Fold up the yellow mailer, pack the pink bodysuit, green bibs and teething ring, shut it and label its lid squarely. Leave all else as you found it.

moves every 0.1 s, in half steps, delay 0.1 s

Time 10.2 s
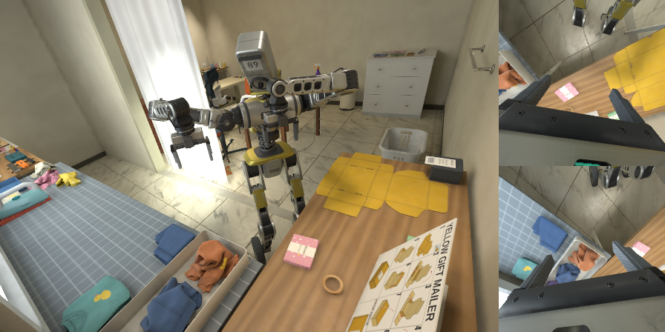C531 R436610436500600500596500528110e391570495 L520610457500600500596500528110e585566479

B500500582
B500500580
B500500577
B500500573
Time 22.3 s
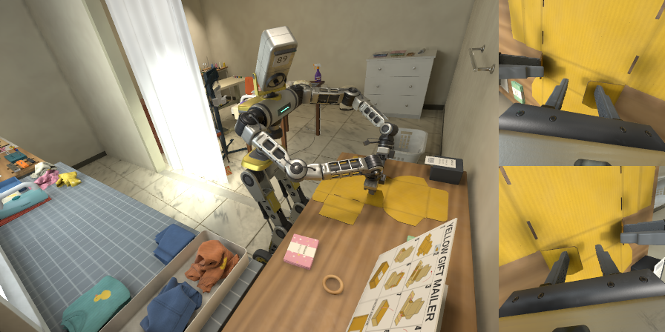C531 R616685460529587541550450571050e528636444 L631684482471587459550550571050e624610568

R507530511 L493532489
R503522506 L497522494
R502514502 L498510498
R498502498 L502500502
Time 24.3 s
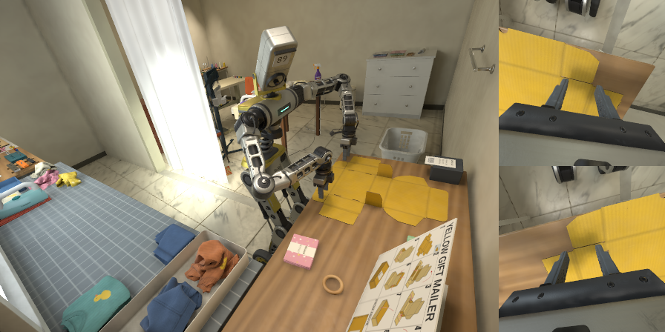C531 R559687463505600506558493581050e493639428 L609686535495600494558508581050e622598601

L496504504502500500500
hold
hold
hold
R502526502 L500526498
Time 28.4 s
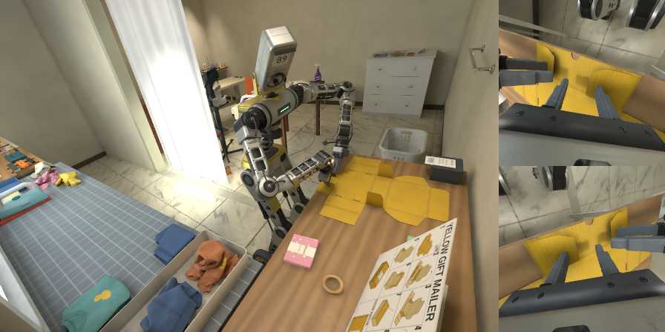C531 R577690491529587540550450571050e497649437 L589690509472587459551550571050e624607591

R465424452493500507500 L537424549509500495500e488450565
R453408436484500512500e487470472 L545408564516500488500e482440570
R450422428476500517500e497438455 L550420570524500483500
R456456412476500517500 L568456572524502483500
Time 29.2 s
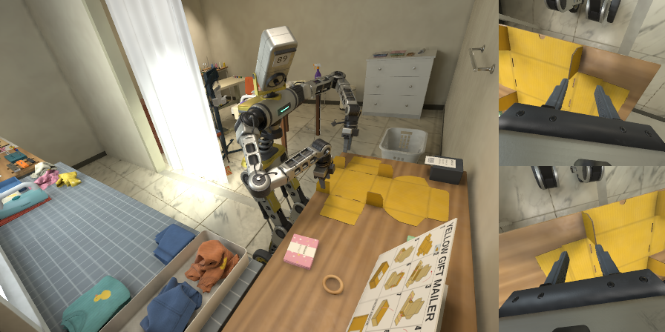C531 R563673462514597520556475579050e489633424 L612673531485597480556525579050e618595610

R511548403487500511500 L598548522515500490500e516504466
R519554404487500511500 L599554512513500489500e519502456
R521552410487500509500 L592552509511500491500
R513534441491500505500 L560534507509500493500
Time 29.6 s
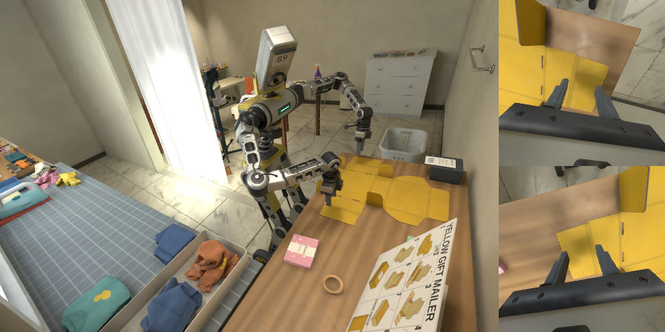C531 R564683441506599510558488581050e490631423 L633683537493599491558512581050e621596605

R507514475 L526514503
hold
R500500500498500500500
hold
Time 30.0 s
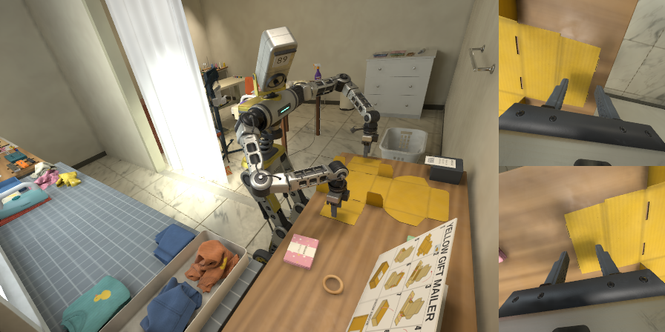C531 R566687433504600506558493581050e492632424 L641687538496600495558507581050e622598600

hold
R506524501 L499524494
R510548499 L497548490500498500500
R508548501 L499548492
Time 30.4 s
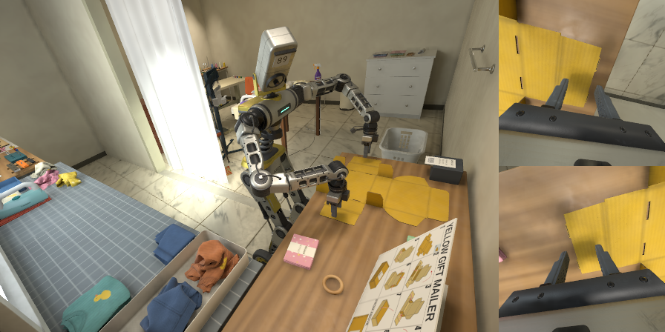C531 R567689433504600506558493581050e493633424 L641689537496600494558507581050e622598599

R504530502 L498528496
R503512508 L495512493
R507504511498500500500 L491502489502500498500
R507494513491498507500 L491494489511500493500
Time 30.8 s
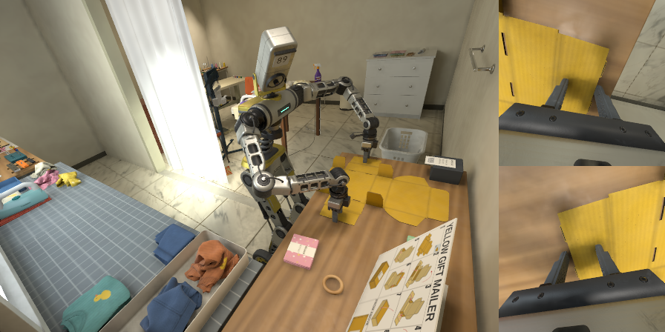C531 R568696433504600505558494581050e494635426 L640696536496600495557506582051e623601596

R507482513480498516500e540486503 L495482493522500486500e505494472
R510470515469500523500 L491470489531502477500
R514464518461500528500 L488464482539502472500
R517466524458498529500 L485464476542500471500
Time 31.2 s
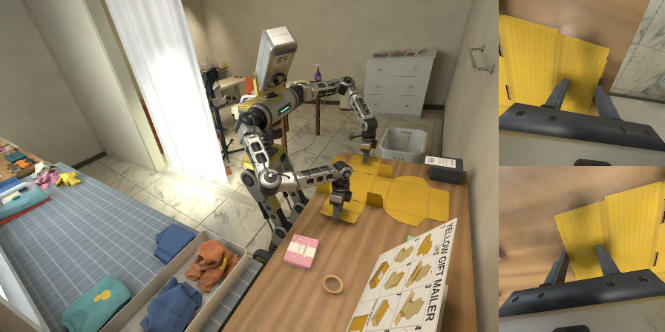C531 R568692434492599490557513581051e502633426 L639693535507599511557487581051e625600590

R519470526463498526500e589482533 L483468474537500472500
R517480524476498517500e564480524 L484480478524502481500
R511492513e529480507 L491494487
R495504493520500486500e467476470 L507506509480500514500
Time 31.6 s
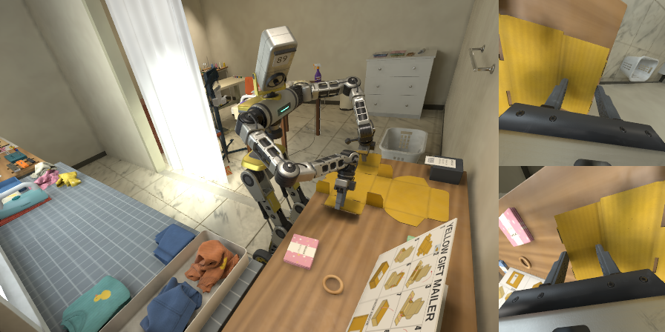C531 R571686438473589463551545573051e518630432 L637686532526589537551454573051e626597571

R483514476544500469500 L517514526456500533500
R481530474559500459500 L519528528441500543500
R484540478562500455500 L516540522439500543500
R493534489551500462500 L509536509447500536500
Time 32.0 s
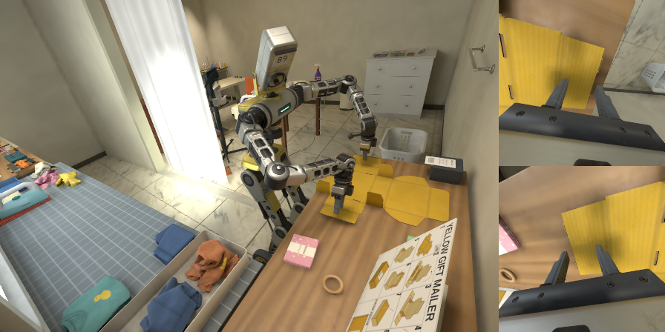C531 R568689434490599488557516581050e504628424 L639689536508599513557485581050e625599590

R502520500538500470500 L500522498461500526500
R511510511522500484500 L493510487478500514500
R512502516 L490500485
R510486515500500500500 L489486487e503490494
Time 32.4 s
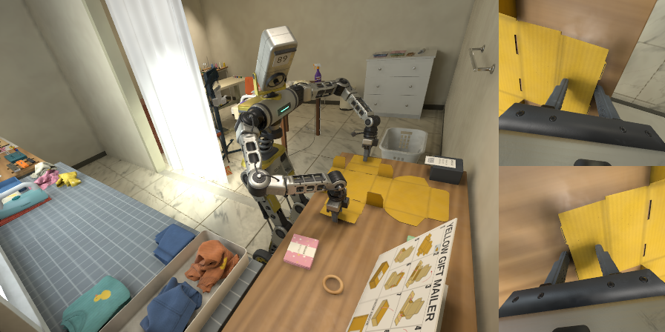C531 R568694433512598517556480580050e490631423 L640694536488598483556520580050e621604602

R509472513498500502500 L491472489502502498500e502484496
R512458520 L486460484e502480498
R517452524 L482452478
R522444533507498495500 L477444469493500505500
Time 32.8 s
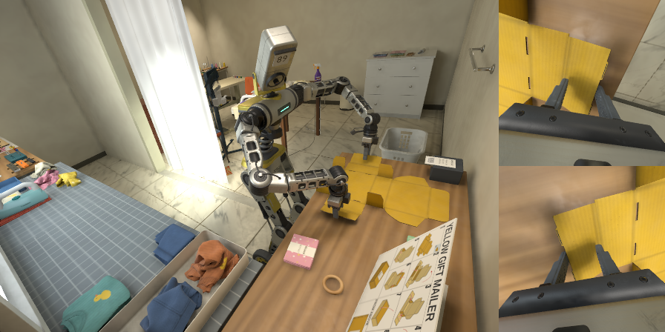C531 R569689435511598515557481580051e492629422 L639689534489598485557519580051e622601602

R528440539513500489500 L474440463487500511500
R529442544518500488500 L469442458482500512500
R531446546520500486500 L467446458480500514500
R533448546524500485500 L467448456478500518500
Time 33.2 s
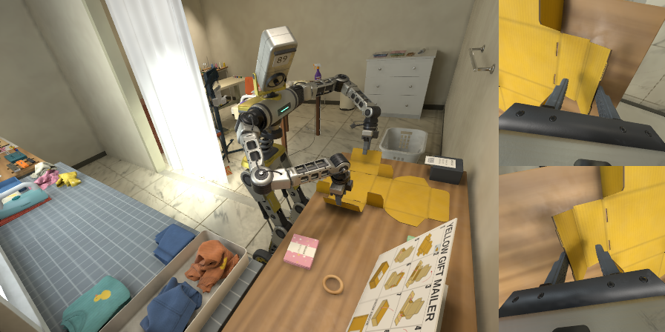C531 R574677443516596523556472578050e494627422 L634677527484596477555528578050e621598603

R531450544524500483500 L469448456476502517500
R533456546520500484500 L467454454480502514500
R529464542515500490500 L471464458487500511500
R505488509504500498500 L493488491498500504500e498490498
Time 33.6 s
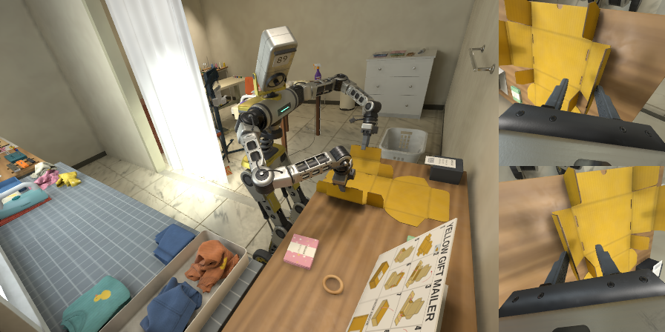C531 R581666452527589538551454572050e495628422 L627666517474589462552546572050e621598604

R477516469491500505500 L523516531507500495500
R457548439480500514500e475488491 L545548562520500486500
R448572426471500521500 L554574575529500479500
R452590430471500521500 L548592568529500479500
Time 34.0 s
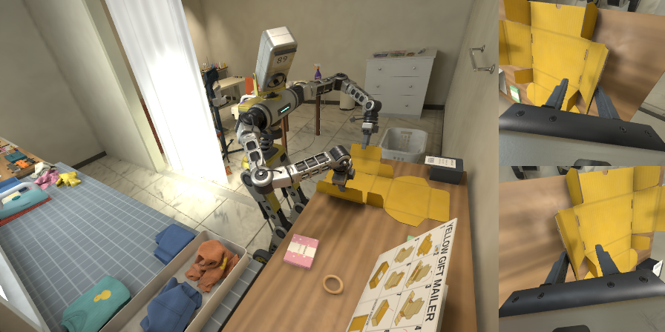C531 R578669448524591534553459574050e494627422 L630668522476591467553541574050e620597605

R460584445476500517500 L538584555524500483500
R478500467482500512500 L523498531518500488500
R498410486487500507491 L501408506511500491487
R533412492486500498500 L450398476509500493500e498456502
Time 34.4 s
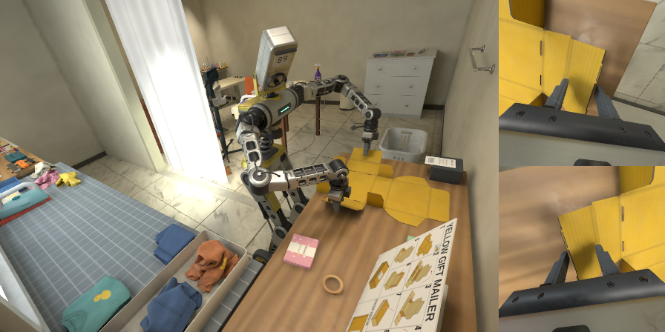C531 R570681436511598517556479580050e491627421 L638681533488598484557520580050e621599604

R564464489485502494488e556482505 L403438450509500493487
R580494487485502492500 L381470436511500493500
R582496485485502490492 L377482435509500493488
R580500487483502490500 L376502437507500491500
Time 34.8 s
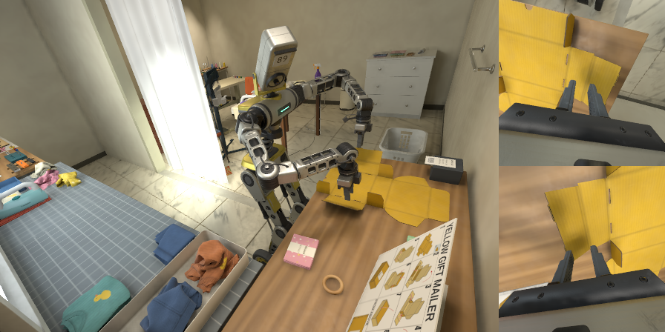C531 R581669434515599506557487581033e502622422 L622665524494599490558512581024e622591599

R580504485483502490491 L377518435505498489488
R576514485483500490500 L374528437504498486500
R572524484483500490493 L374530441503498488500e490506348
R570532486483502488500 L373534449499500490500e475516352
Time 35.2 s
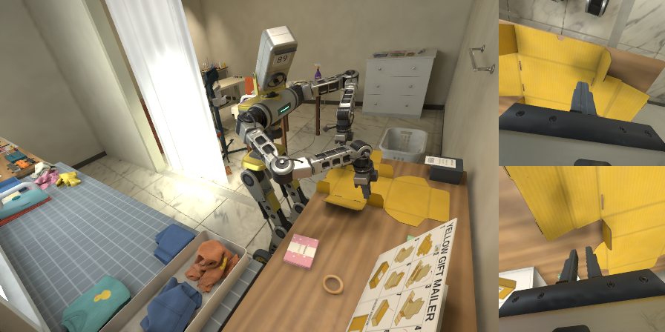C531 R598670431521598494557493582016e515622426 L595668511503600495558502581000e625590574

R568540490483502488492 L372540455497500494500e460526358
R565544497483502490500 L374544457495500495500e445538365
R561544509487502492500 L381548452493498493500
R556542523493500495500 L399556434493498493500
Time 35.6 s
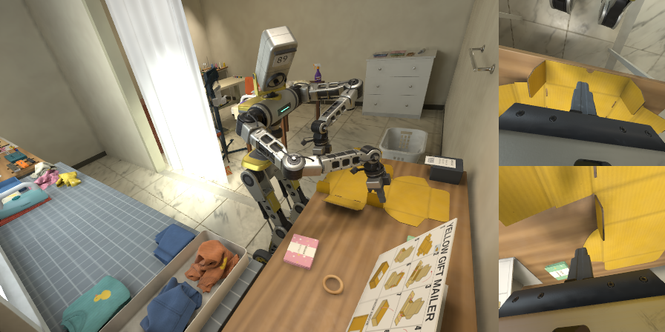C531 R612678429528594482558499582000e525624434 L568676500510599494558499581000e617595542

R550536534 L420560422495500495500
R533524528500500500500 L454542444496500498500
R515510514 L483518476
R504502504
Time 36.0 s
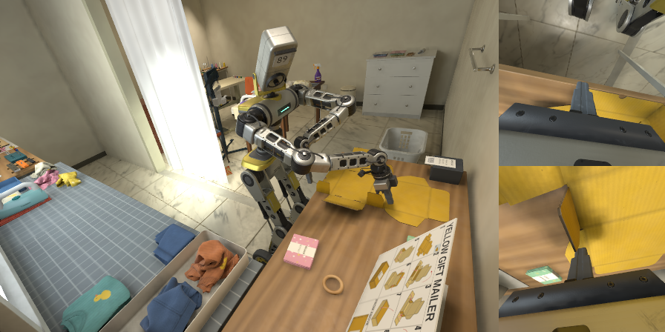C531 R623685434529593479558500582000e535626444 L550687487514599490558500582000e602606523

L502500498
R500500500 L502500498
hold
R498500500 L502500498
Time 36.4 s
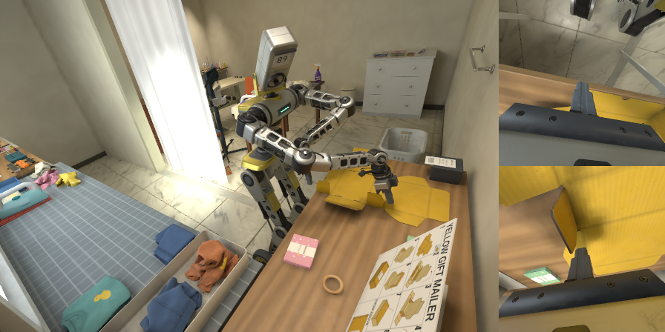C531 R623685435529593479558500582000e535626444 L550687486514599490557500582000e602606523

R490500503 L512500485
R481500506 L521498474
R479498508502500502500 L521496476498500498500
R481492510 L518490484497500494500
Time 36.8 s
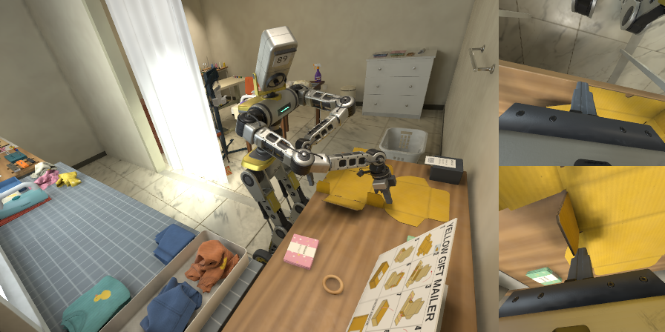C531 R621685435529593479558500582000e533627442 L553687483514599490557500582000e602606523

R480484514505500507500e491490487 L522478486491500487500e495472495
R478478516507500509500e495484487 L526466481484500478500
R476478519507498511500 L537464474481500472500
R471478523509498513500 L548468469479500469500
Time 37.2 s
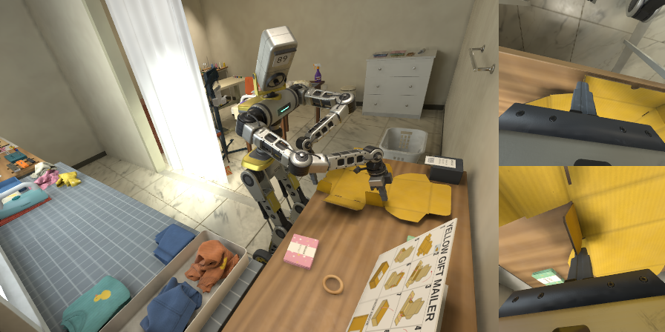C531 R617682437526595482558500582000e531625440 L557683480522596484558500582000e601601522

R469482525510500515500 L554476466477500469500
R467490526510500515500 L557486464477498469500
R467494526510500515500 L557496464479498469500
R465498524510500515500 L552498466483500474500
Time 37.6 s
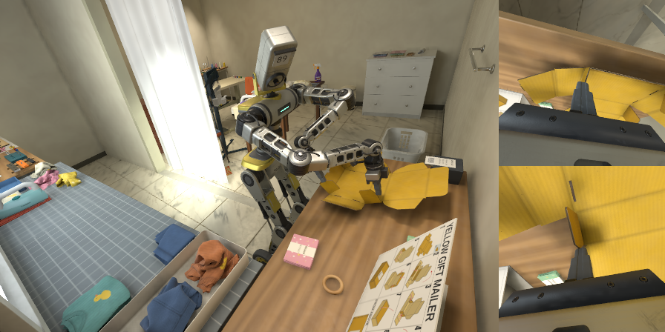C531 R612677442519597487557500582000e530623438 L566677473542586470558501582000e599596520

R467502524510500515500 L548506471490500483500e507520505
R469508523509500513500 L545516475
R471512521507500511500 L532520482
R469514521 L519518490
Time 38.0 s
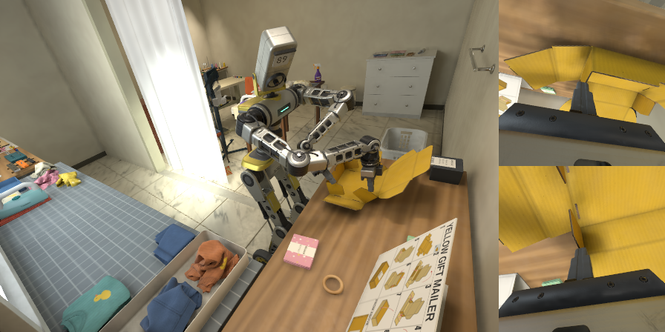C531 R606675446510599493557500582000e529623437 L575676467553576463558500582000e599598520

R471516521500500500500 L508514497
R476518517495500493500 L500506504
R485518510493500491500 L475482521
R489516507493500491500 L457456539504502502518
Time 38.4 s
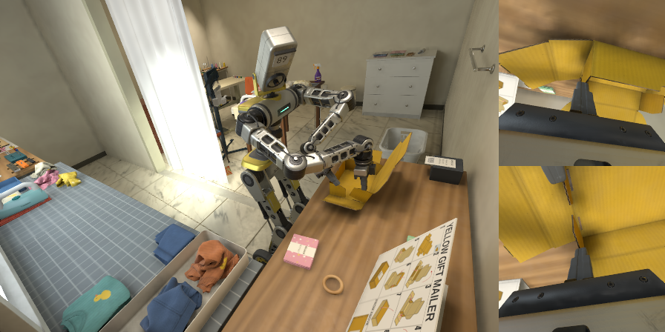C531 R600676450511599492558500582000e525626434 L578677465553576463558500582000e600599521

R491516505493500491500e483506492 L465448562519516508500
R494516503493500491500e483504492 L484454583537534514516
R496516502493500491500 L509468582543546515500
R496516504493500491500 L526482569539552511513
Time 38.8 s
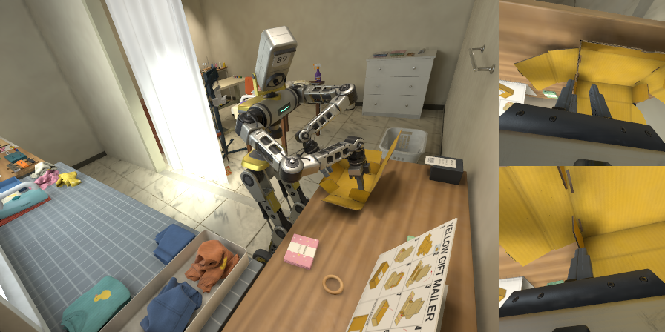C531 R599676451519597487557500582000e521626432 L571667478544583468567493574031e605591525

L537492559533556510500e551458584
R498516500 L544498555531558510513e544464588
R500516498500500500500 L546498554531558510500e538474587
L546498552531558508513
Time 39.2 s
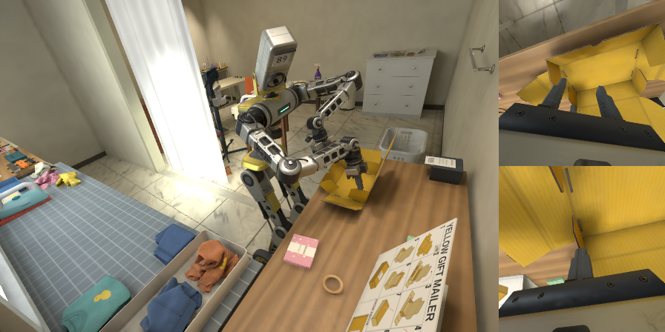C531 R598676452523596484557500582000e520627431 L578665492526593476591484538057e616582543

L548502552531558508500
L552508554531558510504
L557518561525560509500
L563530568519562510505
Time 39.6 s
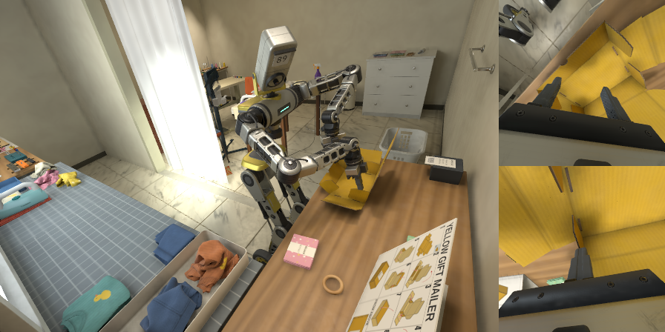C531 R598676452524596483557500582000e519627431 L588665503512599490599487493074e621579560

L568538574515564512500
L564538570513560512500
L543526545507540507500e504526555
L518510518504518500500e501520522
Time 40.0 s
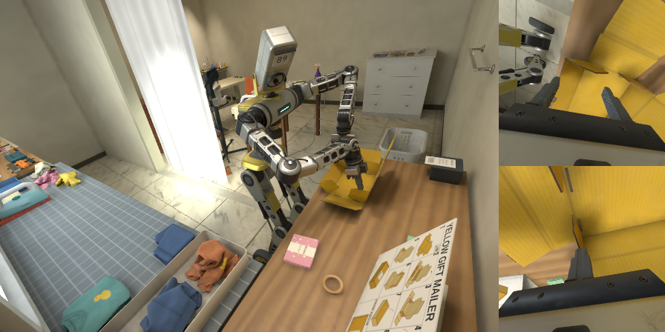C531 R598676452524596483557500582000e519627431 L602672519501600498586498450079e625584579

L506502503502506498500
hold
hold
hold
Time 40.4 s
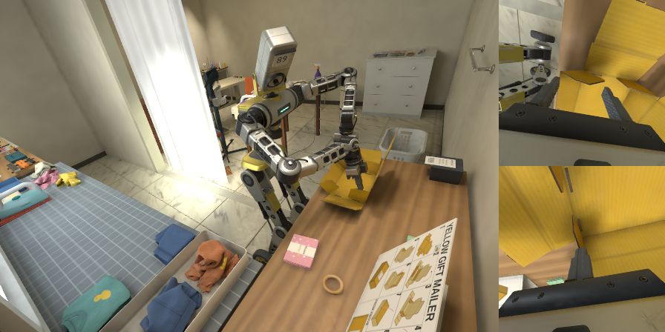C531 R598676452524596484557500582000e519627431 L604673521500600500582500443079e625587582

hold
hold
hold
L502502498
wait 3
R494516503 L511510495
R487516509 L521518492500502500500
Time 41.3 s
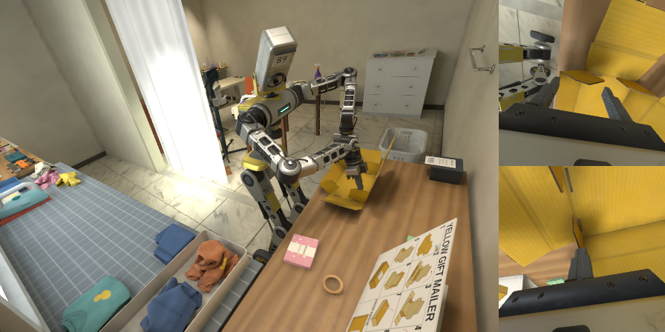C531 R598676452524596484557500582000e519627431 L604673521500600500582500443079e625587582

R485518510 L521518488
R487516511 L520512486
R491512507 L522504482
L526500481
